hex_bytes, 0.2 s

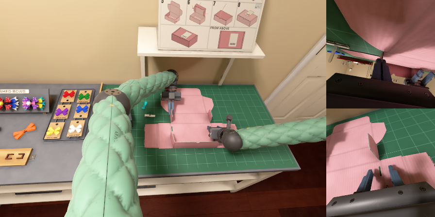R 334 768 450, -3 72 69, 100 0 4, 44. L 99 764 537, 4 57 -82, 100 0 5, 2. Base. Camera 796, 6 80 60, 100 -7 0

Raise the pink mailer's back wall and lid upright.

8008008008008008009927FF8008007FC810803FF2800800800
